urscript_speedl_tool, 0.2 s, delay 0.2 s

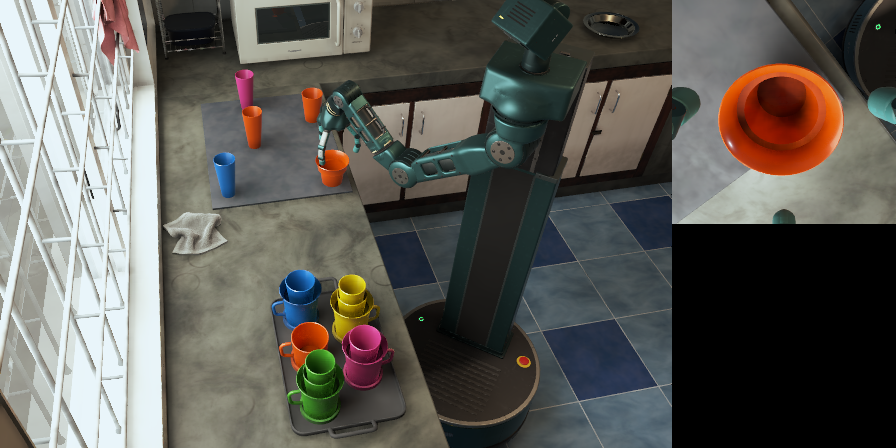R 10 1238 1622, 1 100 0, 51 0 -86, 119, tips 0 -68 152, 59 34 152, -58 34 153. Base. Camera 1375, 1 69 72, 100 -1 0

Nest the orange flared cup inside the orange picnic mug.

speedl(in_tool([-0.008, -0.002, 0.063, 0.00, -0.05, 0.00]), a=5)
rq_move(49)
set_thumb([0.000, 0.000, 0.000])
set_index([0.000, 0.000, 0.000])
set_middle([0.000, 0.000, 0.000])
set_base([0.000, 0.000, 0.00])
